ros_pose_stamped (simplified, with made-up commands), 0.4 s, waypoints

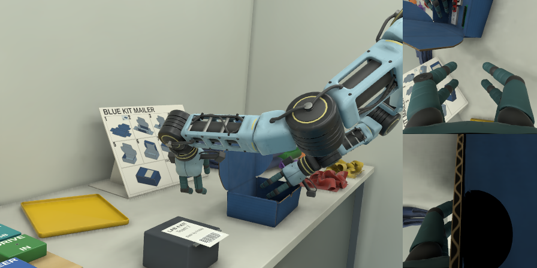R 455 -107 37, 76 0 -65, -1 100 0, 13, tips 18 -13 132, 19 16 131, -19 16 131, -19 -16 131. L 547 206 115, 11 -72 -69, -24 65 -72, 44, tips 18 30 131, 19 -30 131, -19 -30 131, -19 30 131. Base. Camera 55 1121 392, 47 -87 -15, -87 -48 6
right_pose: {position: {x: 0.4553, y: -0.1073, z: 0.0370}, orientation: {x: -0.003, y: 0.907, z: 0.001, w: 0.421}}
right_gripper: {position: 0.0131}
right_thumb: {thumb_x: 0.0184, thumb_y: -0.0135, thumb_z: 0.1315}
right_index: {index_x: 0.0186, index_y: 0.0158, index_z: 0.1312}
right_middle: {middle_x: -0.0186, middle_y: 0.0160, middle_z: 0.1310}
right_ring: {ring_x: -0.0186, ring_y: -0.0160, ring_z: 0.1309}
left_pose: {position: {x: 0.5466, y: 0.2061, z: 0.1150}, orientation: {x: -0.133, y: 0.909, z: -0.396, w: 0.001}}
left_gripper: {position: 0.0436}
left_thumb: {thumb_x: 0.0184, thumb_y: 0.0297, thumb_z: 0.1308}
left_index: {index_x: 0.0186, index_y: -0.0301, index_z: 0.1310}
left_middle: {middle_x: -0.0186, middle_y: -0.0298, middle_z: 0.1307}
left_ring: {ring_x: -0.0186, ring_y: 0.0301, ring_z: 0.1311}
base: {forward: 0.0000, left: 0.0000, turn_left: 0.000}

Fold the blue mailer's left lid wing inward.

right_pose: {position: {x: 0.4552, y: -0.1077, z: 0.0293}, orientation: {x: -0.003, y: 0.907, z: 0.001, w: 0.422}}
right_gripper: {position: 0.0000}
right_thumb: {thumb_x: 0.0184, thumb_y: -0.0107, thumb_z: 0.1308}
right_index: {index_x: 0.0186, index_y: 0.0075, index_z: 0.1313}
right_middle: {middle_x: -0.0186, middle_y: 0.0082, middle_z: 0.1310}
right_ring: {ring_x: -0.0186, ring_y: -0.0092, ring_z: 0.1309}
left_pose: {position: {x: 0.5392, y: 0.1799, z: 0.1097}, orientation: {x: -0.133, y: 0.908, z: -0.396, w: 0.001}}
left_gripper: {position: 0.0437}
left_index: {index_x: 0.0186, index_y: -0.0296, index_z: 0.1309}
left_middle: {middle_x: -0.0186, middle_y: -0.0299, middle_z: 0.1306}
left_ring: {ring_x: -0.0186, ring_y: 0.0302, ring_z: 0.1311}
